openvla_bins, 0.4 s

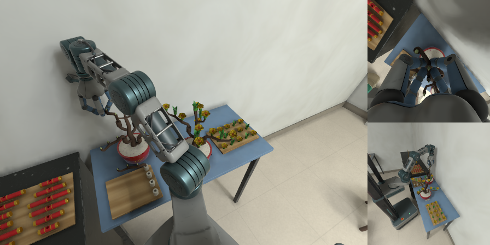R -353 -52 766, 0 72 69, 89 -31 33, 16, tips 0 -17 156, 17 0 157, 0 18 156, -18 0 156. Base. Head -45 44. Camera 789, 0 -72 -69

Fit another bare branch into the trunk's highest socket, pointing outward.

128 140 140 128 128 128 1 128 128 128 128 128 128 128 128 128 128 128 128 128 128 128 128 128
